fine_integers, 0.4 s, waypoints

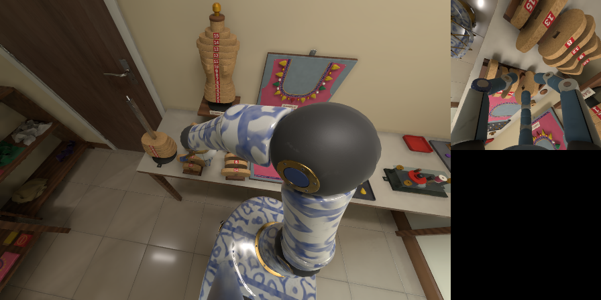R 314 353 170, 39 4 -92, 88 26 38, 33, tips 0 -25 147, 21 12 146, -21 12 147. Base. Camera 5 174 744, 50 18 -84, 33 -94 0
31357,35267,17022,17024,22490,3867,3290,0,-2478,14691,2094,1243,14640,-2088,1227,14657,0,0,0

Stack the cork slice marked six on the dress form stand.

35307,24011,11778,18912,25097,163,3297,0,-2478,14695,2123,1256,14651,-2076,1209,14613,4,-10,-1
